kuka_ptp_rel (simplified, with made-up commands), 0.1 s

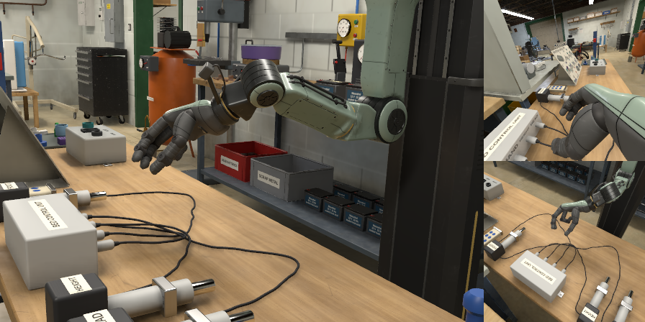R joints -7 -5 117 -42 -76 107, 584 -73 152, 68 3 -73, 4 -100 0, 50, tips 19 22 149, 30 91 150, 8 91 150, -13 48 80. Torso joints 734. Base. Camera 927 903 397, -47 -85 -23, -88 48 3

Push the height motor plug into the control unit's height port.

END
